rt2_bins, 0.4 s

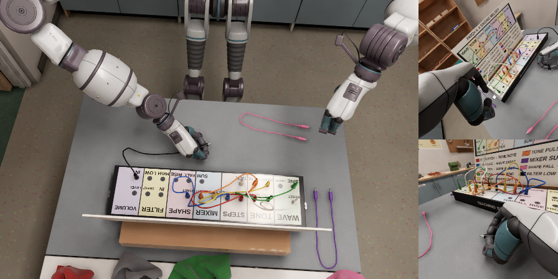R 530 -21 7, -19 58 -79, 94 33 2, 0, tips 24 42 133, 27 68 135, 9 54 85. L 558 327 294, 0 1 -100, -90 45 0, 7, tips 24 -39 133, 26 -78 135, 9 -54 93. Base. Camera 1063 -10 1194, -43 0 -90, -5 100 3

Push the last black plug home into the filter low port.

0 128 128 154 128 128 128 254 128 125 129 127 131 129 128 129 126 128 128 128 128 128 128 240 128 128 128 128 128 128 128 128 128 128 128 128
